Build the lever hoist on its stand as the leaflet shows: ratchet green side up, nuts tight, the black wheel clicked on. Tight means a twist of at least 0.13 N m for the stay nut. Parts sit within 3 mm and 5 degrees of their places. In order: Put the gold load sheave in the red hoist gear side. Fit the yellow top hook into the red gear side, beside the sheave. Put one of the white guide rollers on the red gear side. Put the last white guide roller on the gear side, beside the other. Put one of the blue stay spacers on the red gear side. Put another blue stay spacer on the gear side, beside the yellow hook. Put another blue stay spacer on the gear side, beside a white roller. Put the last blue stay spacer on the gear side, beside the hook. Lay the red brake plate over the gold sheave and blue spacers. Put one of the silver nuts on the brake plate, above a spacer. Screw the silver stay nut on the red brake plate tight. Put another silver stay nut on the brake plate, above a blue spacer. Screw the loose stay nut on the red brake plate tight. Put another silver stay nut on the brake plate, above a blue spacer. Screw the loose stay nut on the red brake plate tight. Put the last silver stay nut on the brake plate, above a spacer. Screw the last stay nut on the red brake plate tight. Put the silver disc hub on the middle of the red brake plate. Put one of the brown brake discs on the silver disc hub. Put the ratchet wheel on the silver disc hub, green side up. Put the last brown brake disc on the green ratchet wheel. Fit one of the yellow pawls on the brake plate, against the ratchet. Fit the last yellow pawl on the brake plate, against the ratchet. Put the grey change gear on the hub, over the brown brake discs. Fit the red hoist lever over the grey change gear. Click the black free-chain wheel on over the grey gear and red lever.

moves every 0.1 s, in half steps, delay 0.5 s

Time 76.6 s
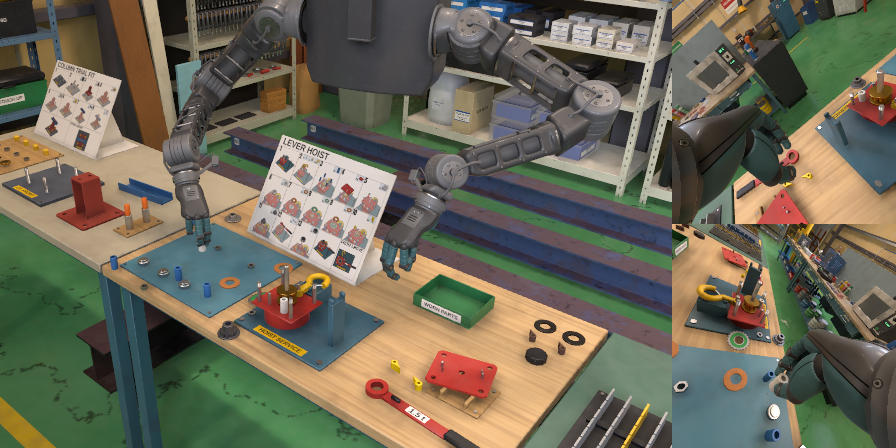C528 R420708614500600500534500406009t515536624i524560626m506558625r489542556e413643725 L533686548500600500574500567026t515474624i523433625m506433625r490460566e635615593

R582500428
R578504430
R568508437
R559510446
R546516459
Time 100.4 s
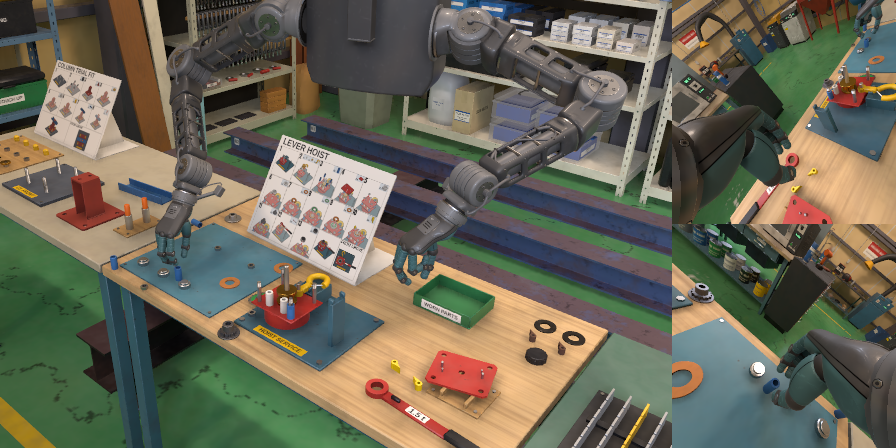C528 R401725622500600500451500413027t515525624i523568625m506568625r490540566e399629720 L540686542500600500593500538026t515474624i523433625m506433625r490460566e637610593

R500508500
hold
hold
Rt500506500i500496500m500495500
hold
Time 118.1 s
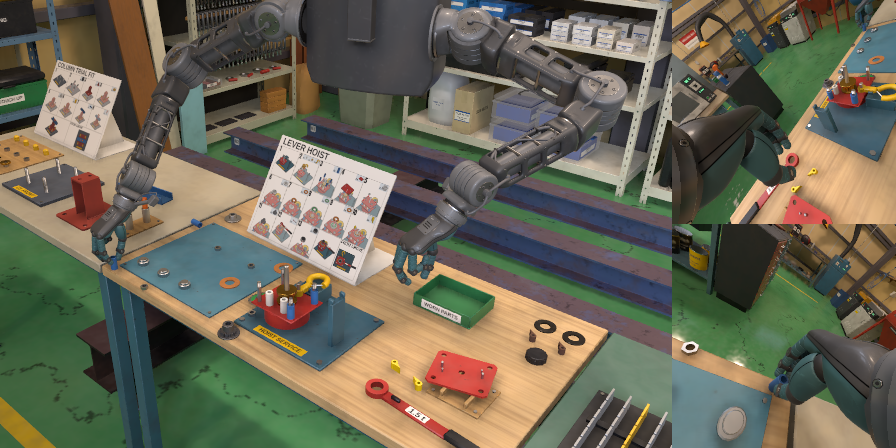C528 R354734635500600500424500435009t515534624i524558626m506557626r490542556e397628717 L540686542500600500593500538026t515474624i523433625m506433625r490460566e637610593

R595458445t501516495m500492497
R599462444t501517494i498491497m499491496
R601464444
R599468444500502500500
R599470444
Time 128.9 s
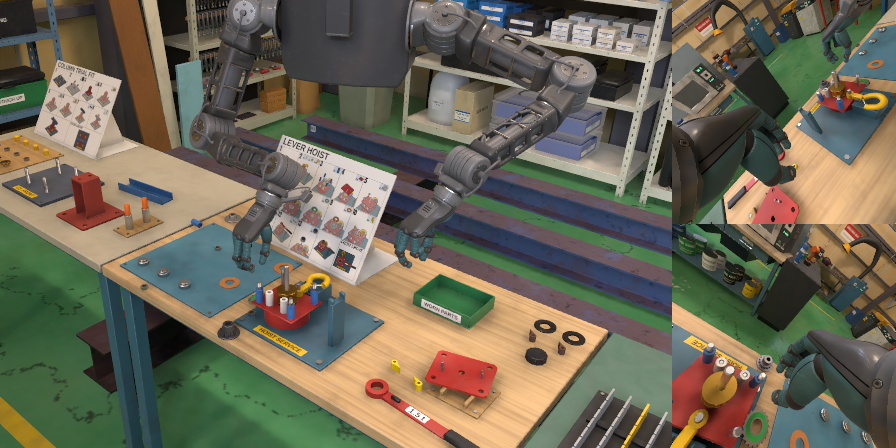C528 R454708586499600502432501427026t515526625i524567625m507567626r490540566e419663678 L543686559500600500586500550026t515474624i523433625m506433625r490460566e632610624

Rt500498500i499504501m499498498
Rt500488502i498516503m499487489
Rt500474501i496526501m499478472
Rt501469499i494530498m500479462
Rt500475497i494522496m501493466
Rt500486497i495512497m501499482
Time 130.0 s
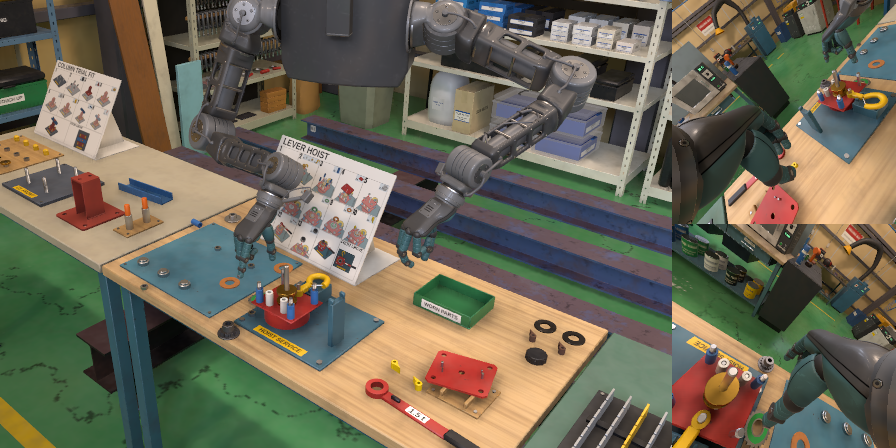C528 R454708586499600502432501426064t515494625i518602625m506543584r490540566e418663678 L543686560500600500586500551026t515474624i523433625m506433625r490460566e632610624

R468508567505502506500t500512500i500491499
R460512586507504507500t500507500i500490499
R457512597511504509500i500487500
R455512599511504509500t500504498i500487500e454482567
R455514601513504511500t500511500i500488500e454478563
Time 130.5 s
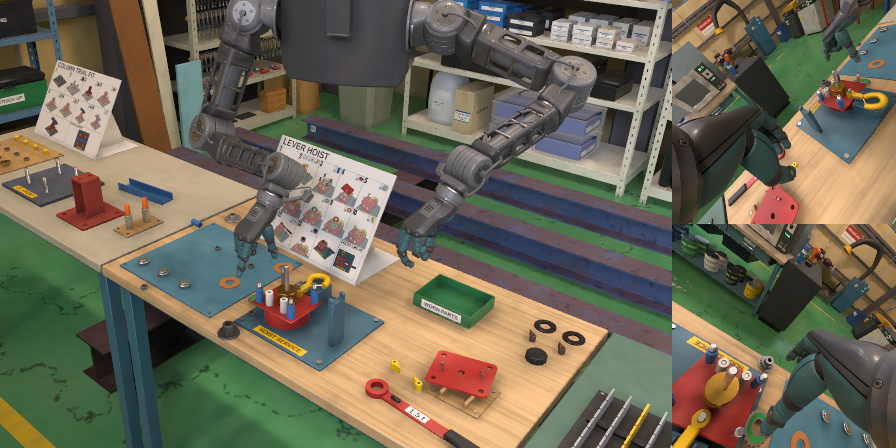C528 R454708587499600502432501426065t515491624i515598626m506543574r490540566e418663679 L543686560500600500586500551026t515474624i523433625m506433625r490460566e632610624

R453516601513504513500t500513500i500490500
R455516599515504513500t500512500i500496500
R455516599515506513500t500510500i500497500
R455516599515506513500t500502500i500499500
R453518601515504515500t500502500i500493499m500500499r500500499
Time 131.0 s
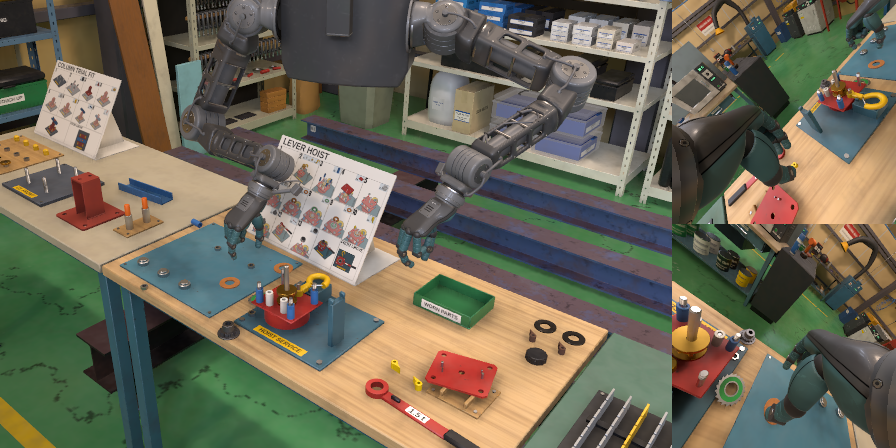C528 R444710608493599508430501428041t515504624i515578625m506543574r490540566e409661694 L543686560500600500586500551026t515474624i523433625m506433625r490460566e632610624

R453518601515504515500t500504500i499499500m500501500r500501500e464462546
R455518599515506515500e466460541
R455520599515506513500i500499500
R457522599515504513500t500508498i501491498m500500498r500500498
R455524601515504513500t500501500i500501500m500499500r500499500
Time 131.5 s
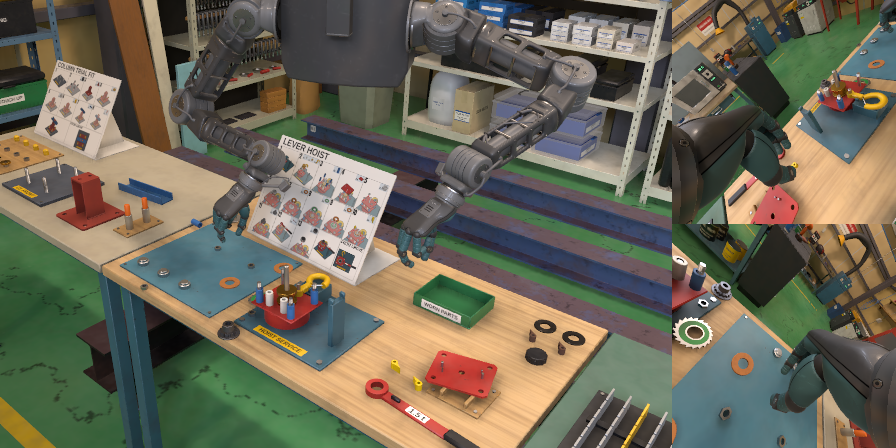C528 R432714633483597520427502431021t515521624i515569625m506543574r490540566e399654709 L543686560500600500586500551026t515474624i523433625m506433625r490460566e632610624

R455524599513506513500
R455526597513504513500
R457528593511504511500m500500501
R462528582509504509500
R469530571507502505500
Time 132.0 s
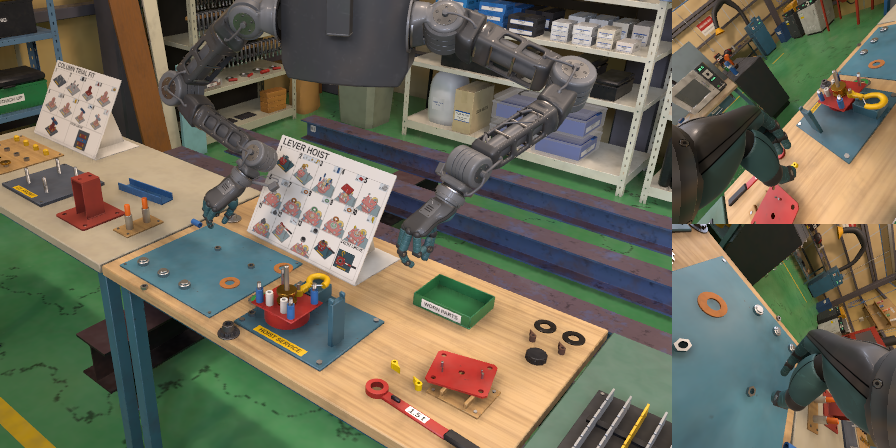C528 R420718658473591533425501434013t515526624i515564625m506544573r490541565e391644721 L543686560500600500586500551026t515474624i523433625m506433625r490460566e632610624

R475530557507502505500e493486507
R482532542
R488528525502502502500
R494524517
R497514508502500500500
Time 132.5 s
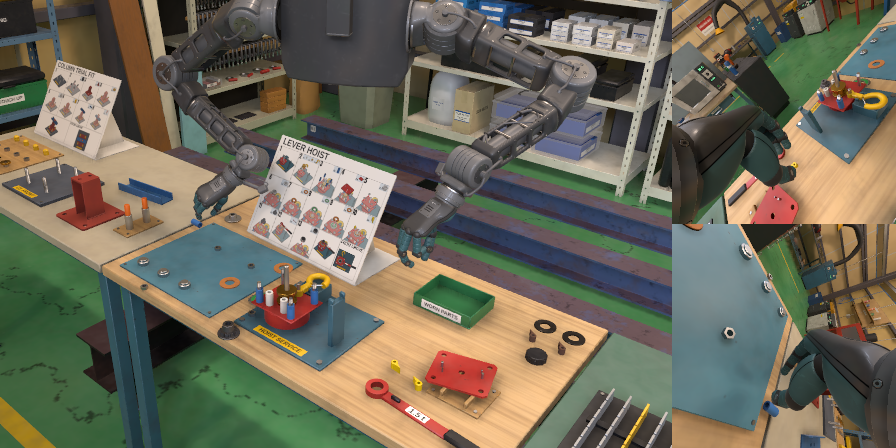C528 R409725682466584542422500437015t515525624i515568625m506543574r490540566e386635728 L543686560500600500586500551026t515474624i523433625m506433625r490460566e632610624

hold
hold
hold
hold
R494508503500492500500
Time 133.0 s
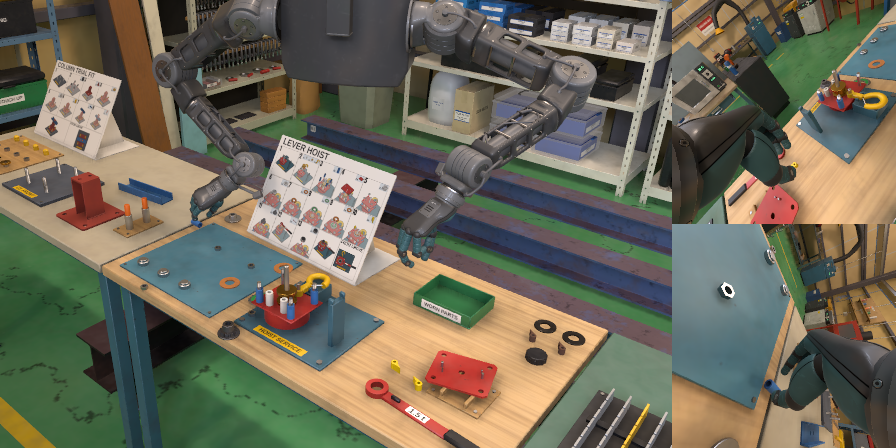C528 R404732692464582545422500438016t515525624i515568625m506543575r490540566e386633730 L543686560500600500586500551026t515474624i523433625m506433625r490460566e632610624

R490516505500486500500
R487522509500484502500
R487524511498488500500
R489524511498492500500
R491518511
R496510504
hold
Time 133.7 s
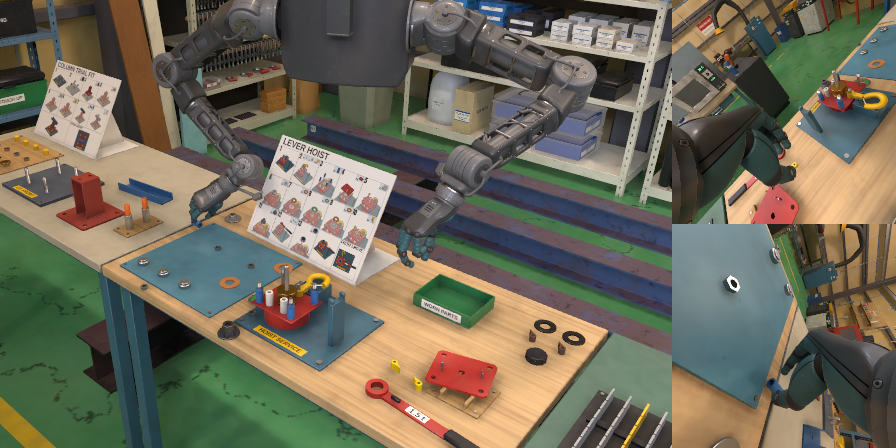C528 R403734693462581544425500434016t515525624i515568625m506543575r490540566e386633730 L543686560500600500586500551026t515474624i523433625m506433625r490460566e632610624

hold
Rt500505500i500496500
hold
Rt500505500i500496500
Rt500505500i500495500
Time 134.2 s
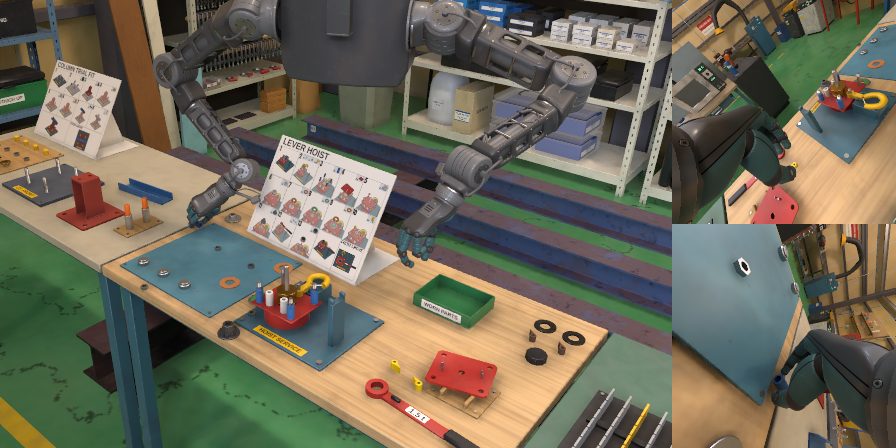C528 R400739695459581541429499430016t515525624i515568625m506543575r490540566e386633730 L543686560500600500586500551026t515474624i523433625m506433625r490460566e632610624

Rt500504500
Rt500504500i500495500
Rt500501500i500499500
Rt501506498i501494498m500500499r500501499
Rt501512496i502489496m500500497r500500497
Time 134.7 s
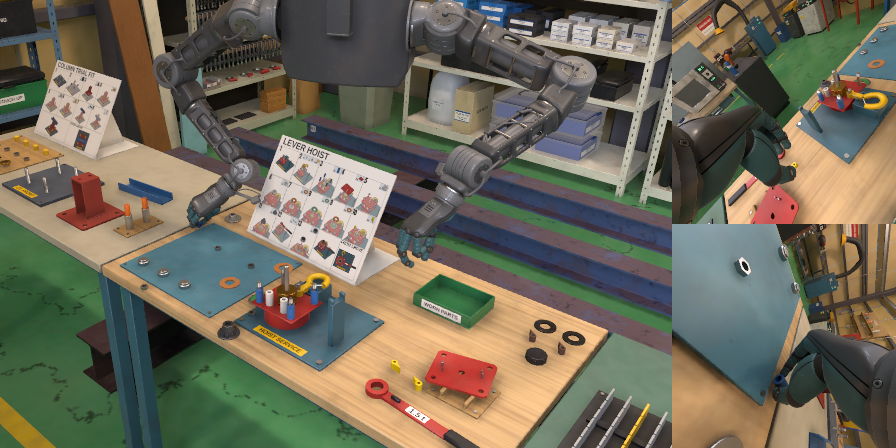C528 R400739695459581541429499430008t515530624i515564625m506543575r490540566e387633730 L543686560500600500586500551026t515474624i523433625m506433625r490460566e632610624

Rt501514495i502486495
Rm500500497r500500497
Rt501514496m500500497r500500497
Rm500500497
Rm500500497r500501497
hold
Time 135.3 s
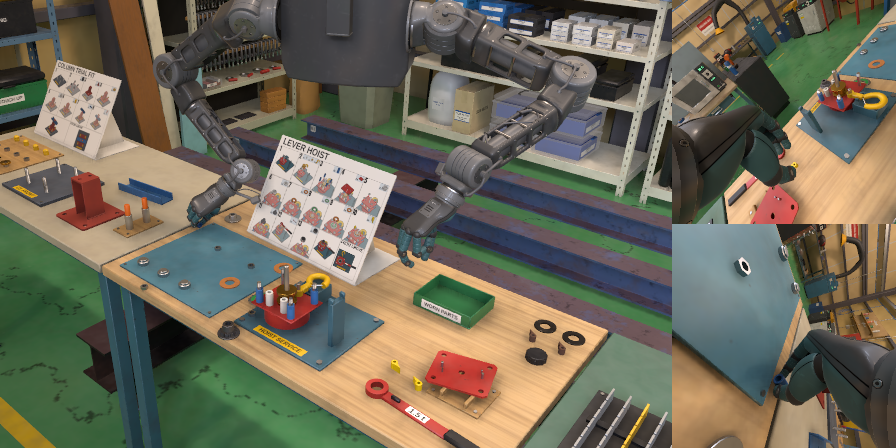C528 R400739695459581541429499430004t515533624i516561625m506543573r490540564e387633730 L543686560500600500586500551026t515474624i523433625m506433625r490460566e632610624

Rm500500497r500501497
hold
Rm500500497r500501498
hold
Rm500501498r500501499
hold
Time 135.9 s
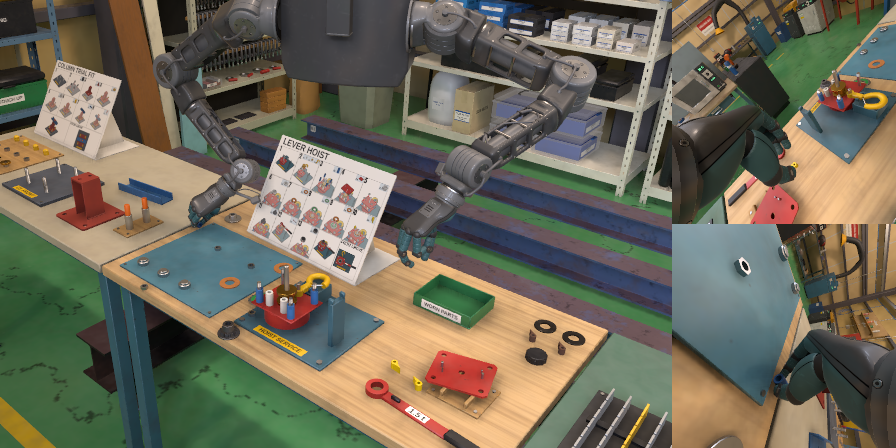C528 R400739695459581541429499430003t515534624i516560625m507544567r490541558e387633730 L543686560500600500586500551026t515474624i523433625m506433625r490460566e632610624

hold
R500480498500500498500
R505458491498500496500
R517442472491500493500
R533438451485502487500
R546442431480502482500
R551446421476502478500
R554454416474502476500
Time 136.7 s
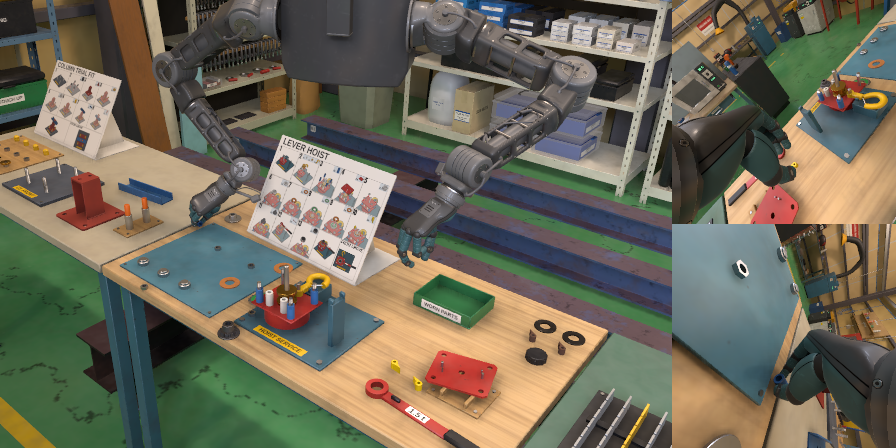C528 R401736695460582541429500430004t515534624i516560625m507545564r490543556e386633730 L543686560500600500586500551026t515474624i523433625m506433625r490460566e632610624

R554458418471502475500e493500487
R553464421469502475500
R549468425469502475500
R549472429469502473500
R547474429469500473500
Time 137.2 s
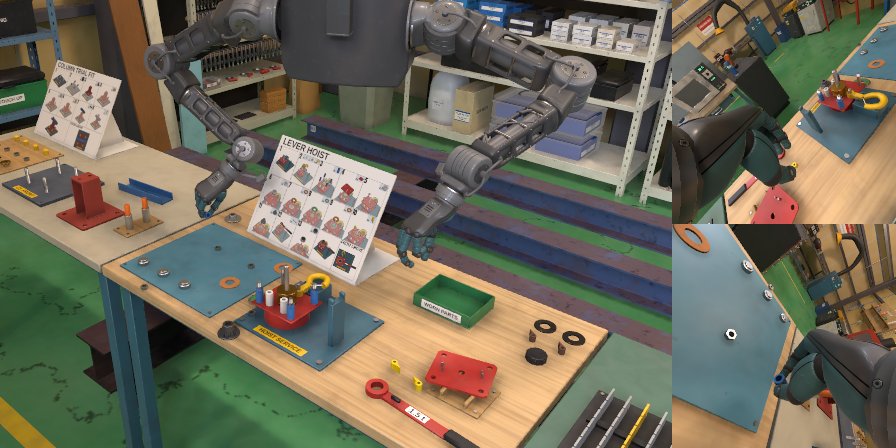C528 R411723680472592528428499431004t515534624i516560625m507545564r490543556e381627729 L543686560500600500586500551026t515474624i523433625m506433625r490460566e632610624

R545476429469500473500
R546478431469502473500
R546480431469502473500
R546482431469502473500
R546482431469502473500e515526493
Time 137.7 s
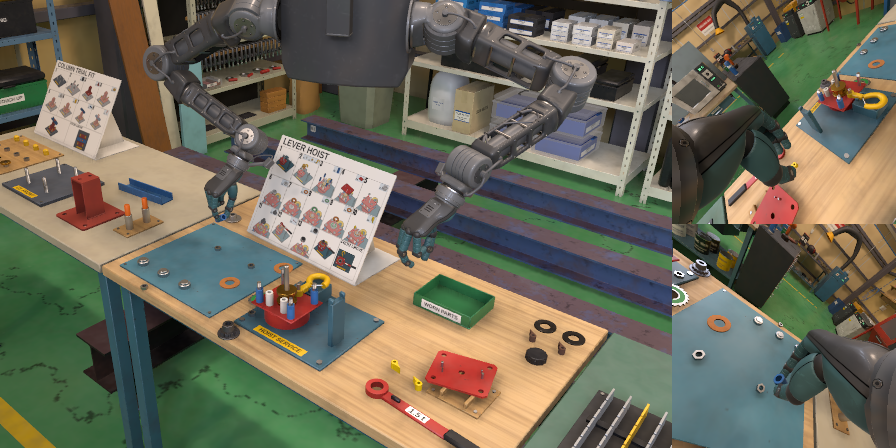C528 R425715660495600503427498432004t515534624i516560625m507545564r490543556e381628726 L543686560500600500586500551026t515474624i523433625m506433625r490460566e632610624

R545482429469502475500e519530490
R547484427469502475500e525536490
R551486425469502473500
R553488421469502473500
R554488416469502473500
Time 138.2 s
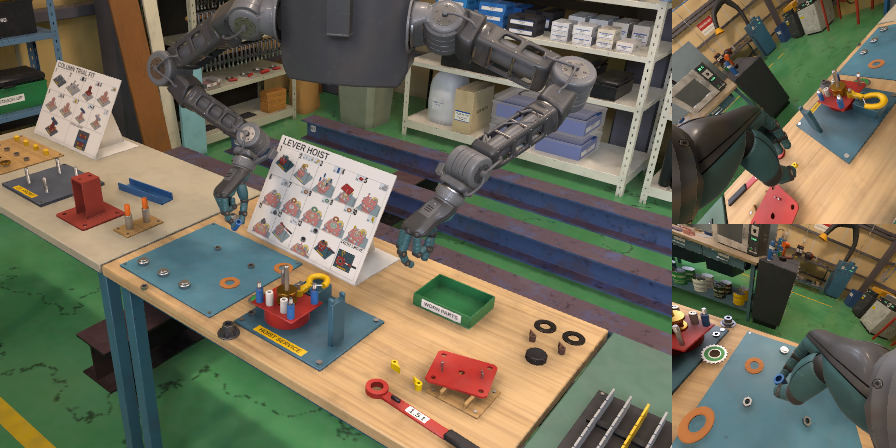C528 R438710641518596478425498434004t515534624i516560625m507545564r490543556e383632726 L543686560500600500586500551026t515474624i523433625m506433625r490460566e632610624

R556490414471500475500
R558492416474500476500e553556469
R553494423478502480500e551552465
R548500431482502484500e551544465
R537506444487500489500e545536470
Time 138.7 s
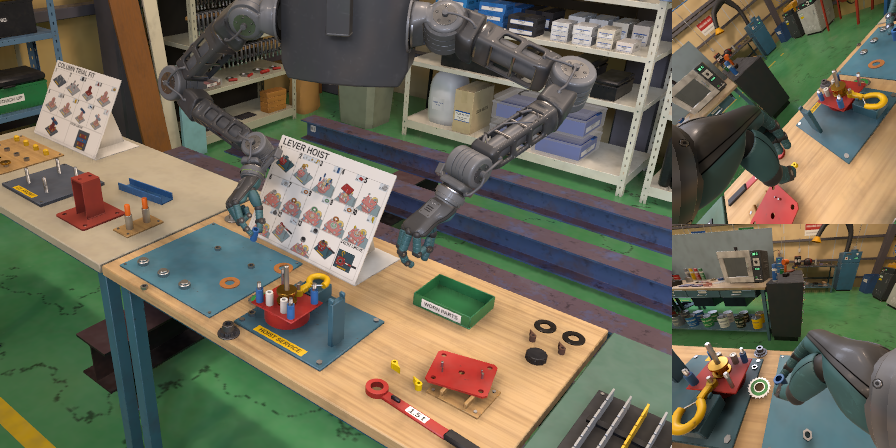C528 R451705621537580454424498436004t515534624i516560625m507545564r490543556e391642724 L543686560500600500586500551026t515474624i523433625m506433625r490460566e632610624

R528512457489500493500e538526476
R516518474493500495500
R509520489
R502514498
R500506500
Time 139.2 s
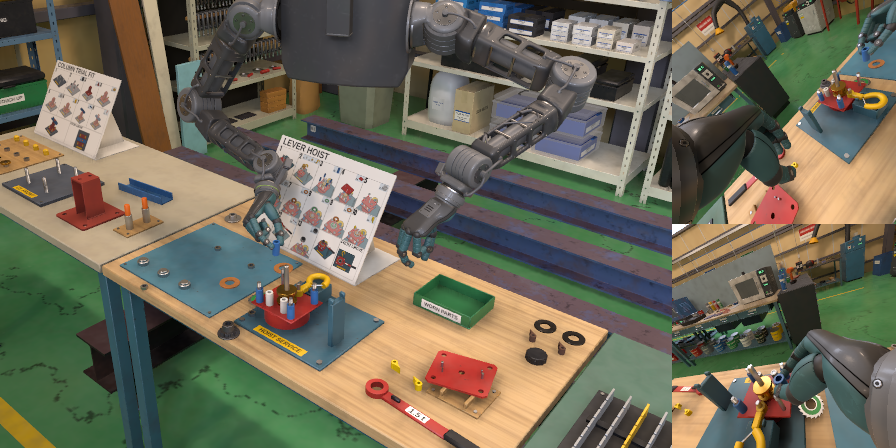C528 R465704601550562440423500436004t515534624i516560625m507545564r490543556e404656716 L543686560500600500586500551026t515474624i523433625m506433625r490460566e632610624

Rt502514495m500500499r500501500
hold
hold
R500500500498500498500
R500504502498500496500
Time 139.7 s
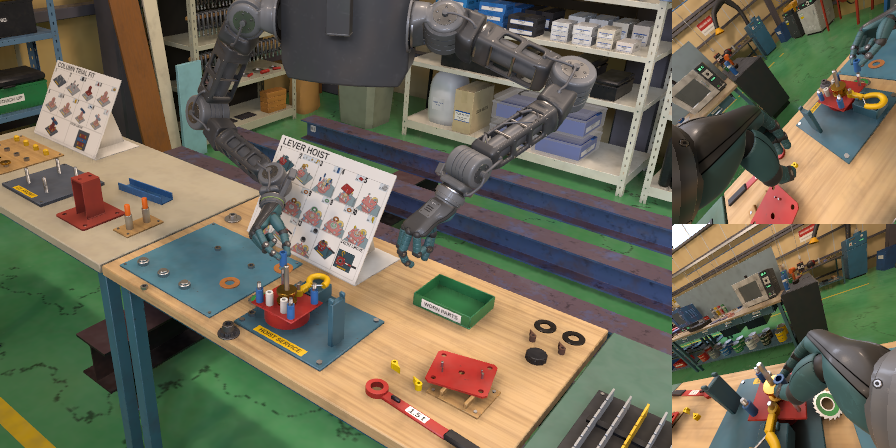C528 R468707597552558437423500436004t515534624i516560625m507545564r490543556e410660713 L543686560500600500586500551026t515474624i523433625m506433625r490460566e632610624

R498506502495500494500
R498508502495500492500
R498508502495500494500
R500510502
R500510500
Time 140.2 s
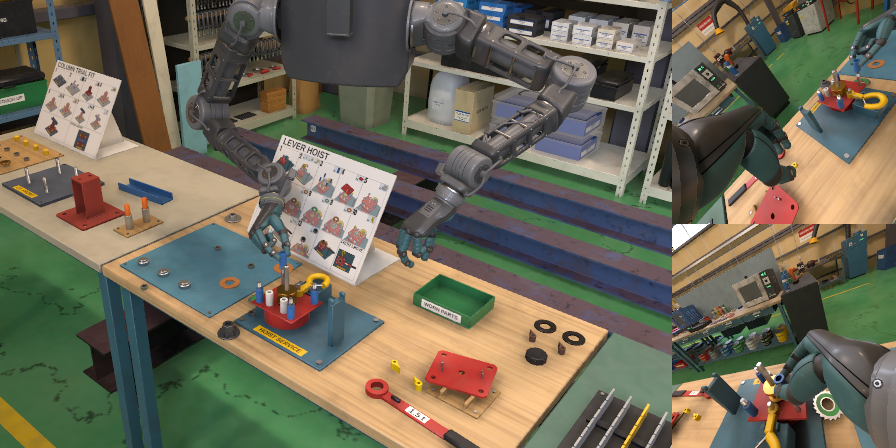C528 R468707597552557437423500436003t515534624i516561625m507545563r490543556e410660713 L543686560500600500586500551026t515474624i523433625m506433625r490460566e632610624

R500512500
R500512500
R500512500
R500512500
R500512500
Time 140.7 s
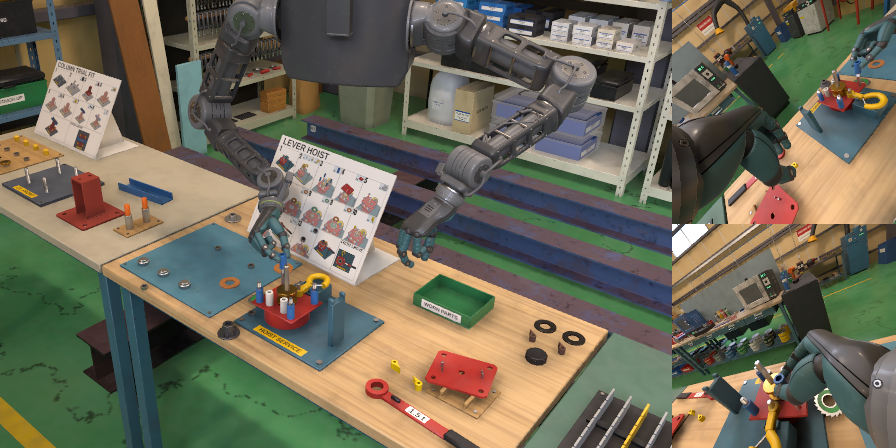C528 R468710597554553435423501436003t515534624i516561625m507545563r490543556e411660715 L543686560500600500586500551026t515474624i523433625m506433625r490460566e632610624

R500510500
R500510500
R500512500
R500512500
R500510500
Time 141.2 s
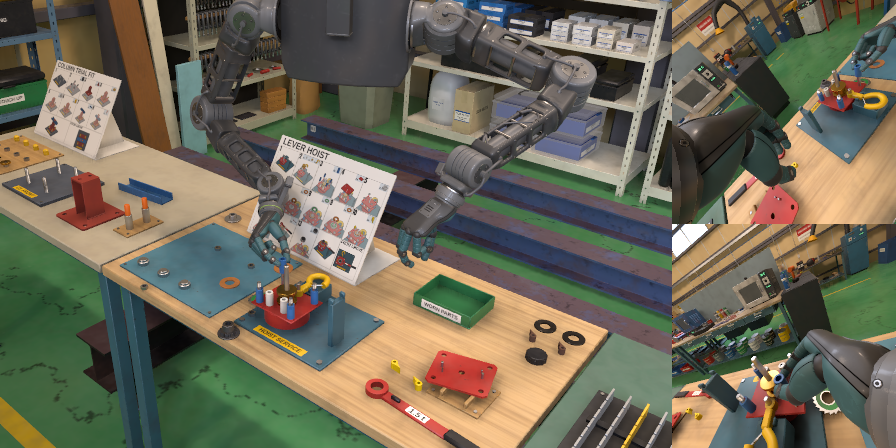C528 R468713597554554435423501436003t515534624i516561625m507545563r490543556e413660715 L543686560500600500586500551026t515474624i523433625m506433625r490460566e632610624

R500510500
R500512500
R500512500
R500512500
R500512500
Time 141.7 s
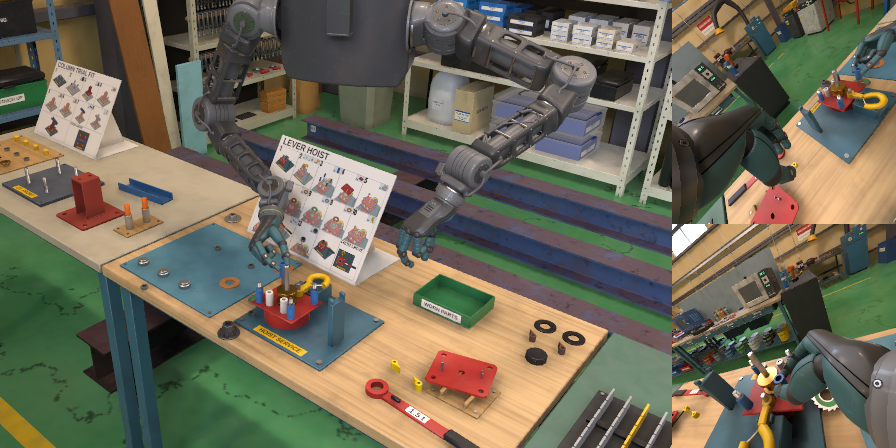C528 R468715597554554435423501436003t515534624i516561625m507545563r490543556e414661715 L543686560500600500586500551026t515474624i523433625m506433625r490460566e632610624

R500512500
R500510500
R500510500
R500512500
R500512500
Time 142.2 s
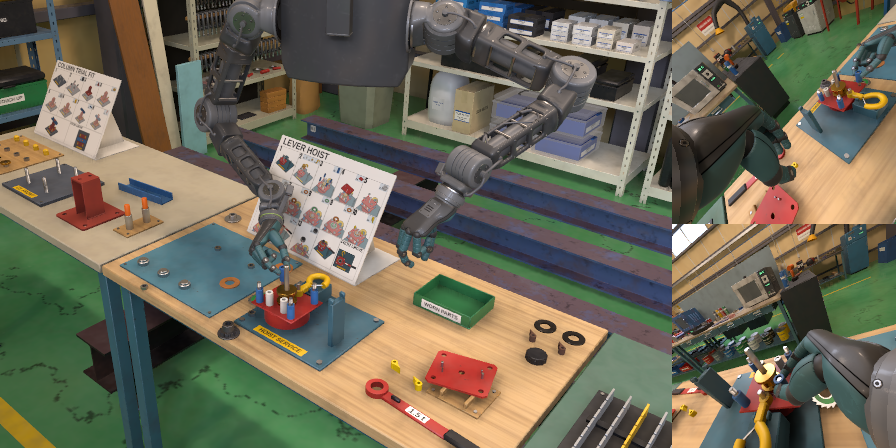C528 R468718597554553435423501436003t515534624i516561625m507545563r490543556e415662715 L543686560500600500586500551026t515474624i523433625m506433625r490460566e632610624

R500512500
R500510500
R500512500
R500508500
R500506500
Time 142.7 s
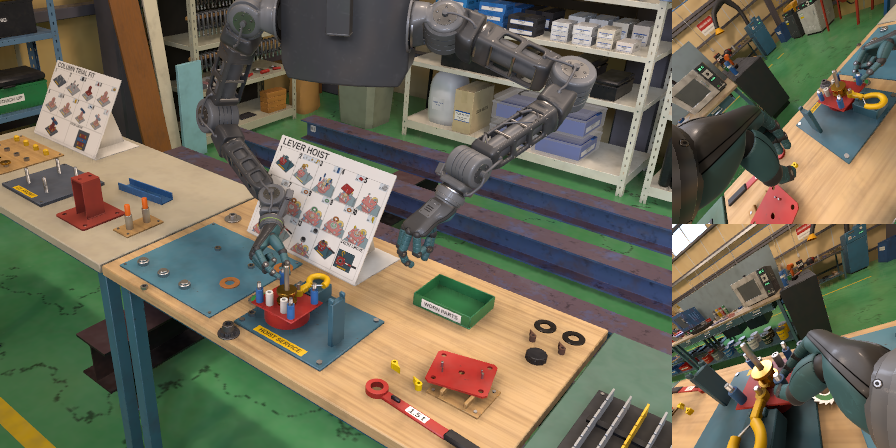C528 R468721597554554435423501436003t515534624i516561625m507545563r490543556e417662714 L543686560500600500586500551026t515474624i523433625m506433625r490460566e632610624

hold
hold
R500500500
hold
hold
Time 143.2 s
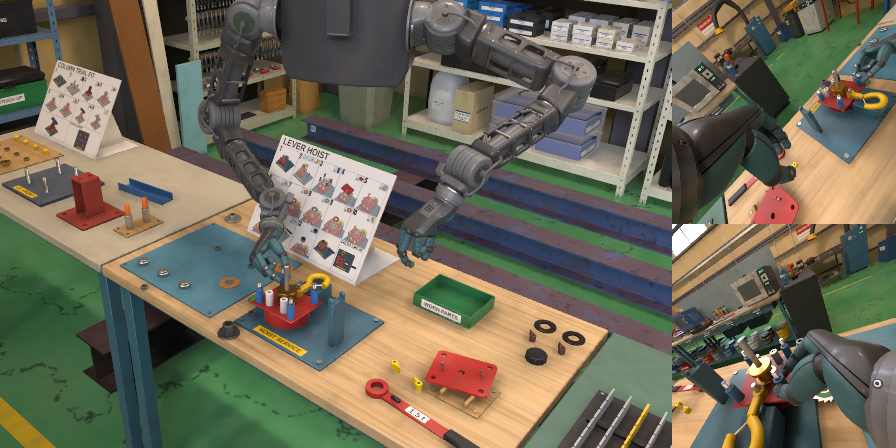C528 R468723597554553435423501436003t516534624i516560625m507545563r490543556e418663714 L543686560500600500586500551026t515474624i523433625m506433625r490460566e632610624

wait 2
Rt500507498i501493498
Rt499500500i500499500
Rt500498500i500502500
Rt500496500i499504500
Rt500494500i500506500m500500502r500499502
Rm500497504r500499505
